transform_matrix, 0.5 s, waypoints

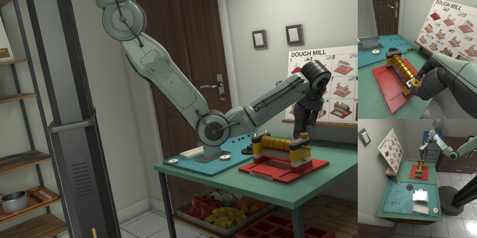R 599 54 927, -25 20 -95, 60 80 1, 9, tips 20 36 148, 21 76 149, 9 53 77, -13 51 68. Base. Camera -1 -1158 1300, 16 97 -20, 97 -19 -16
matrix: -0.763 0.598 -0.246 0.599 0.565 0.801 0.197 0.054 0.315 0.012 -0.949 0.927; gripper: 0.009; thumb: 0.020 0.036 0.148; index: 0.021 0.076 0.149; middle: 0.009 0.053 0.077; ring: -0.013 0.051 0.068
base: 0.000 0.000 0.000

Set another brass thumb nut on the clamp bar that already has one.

matrix: -0.770 0.598 -0.223 0.592 0.568 0.801 0.190 0.074 0.292 0.019 -0.956 0.914; gripper: 0.000; thumb: 0.021 0.050 0.144; index: 0.023 0.064 0.146
